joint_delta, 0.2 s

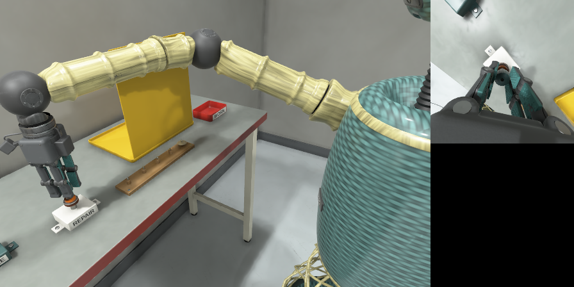R joints 112 9 78 74 113 89 -128, 805 143 101, 0 -1 -100, 19 -98 1, 25. Torso joints 445. Base. Camera 334 537 502, 21 -83 -52, -98 -22 -4

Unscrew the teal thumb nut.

R486503521502481511309487 B500500500
